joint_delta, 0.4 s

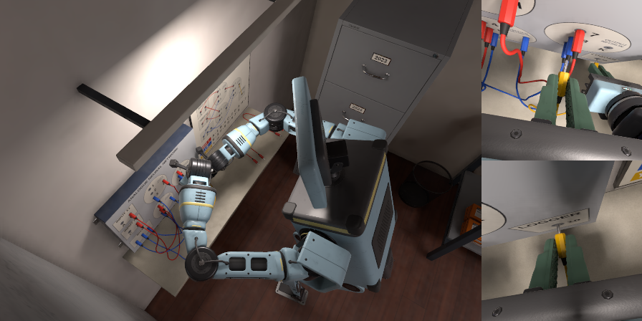R joints 115 6 -100 76 -119 69 -95, 633 23 114, 49 4 -87, -10 -99 -10, 12. L joints 125 35 -85 99 -102 81 -120, 598 133 269, 42 -12 -90, -10 -99 9, 11. Torso joints 399. Base. Camera 151 576 1346, 24 -48 -84, -89 -45 1

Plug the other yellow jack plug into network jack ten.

R499497501488501495492489 L500500500499500500499489 B500500500
